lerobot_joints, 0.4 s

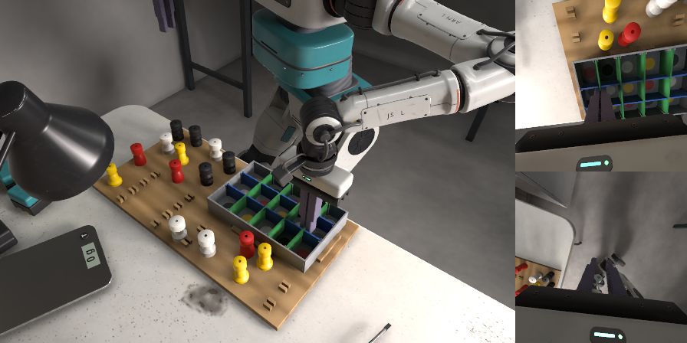R joints 91 69 -72 132 -77 104 -58, 318 -269 210, 0 0 -100, -84 -54 0, 24. L joints 92 96 -108 122 81 -76 -132, 304 438 47, 0 0 -100, 36 -93 0, 2. Torso joints 302. Base. Camera 637 828 669, -36 -64 -68, -87 49 -1
{"right_j1.pos": 90.6, "right_j2.pos": 69.2, "right_j3.pos": -71.9, "right_j4.pos": 132.4, "right_j5.pos": -76.8, "right_j6.pos": 103.5, "right_j7.pos": -57.9, "right_grip.pos": 18, "left_j1.pos": 91.7, "left_j2.pos": 96.1, "left_j3.pos": -108.1, "left_j4.pos": 122.0, "left_j5.pos": 80.9, "left_j6.pos": -76.3, "left_j7.pos": -132.0, "left_grip.pos": 1, "t1.pos": 302.1, "forward.pos": 0.0, "left.pos": 0.0, "turn_left.pos": 0.0}

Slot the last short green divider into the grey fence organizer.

{"right_j1.pos": 90.6, "right_j2.pos": 69.1, "right_j3.pos": -71.9, "right_j4.pos": 132.4, "right_j5.pos": -76.8, "right_j6.pos": 103.5, "right_j7.pos": -57.8, "right_grip.pos": 18, "left_j1.pos": 91.7, "left_j2.pos": 96.3, "left_j3.pos": -108.1, "left_j4.pos": 122.1, "left_j5.pos": 80.8, "left_j6.pos": -76.4, "left_j7.pos": -132.1, "left_grip.pos": 10, "t1.pos": 302.0, "forward.pos": 0.0, "left.pos": 0.0, "turn_left.pos": 0.0}
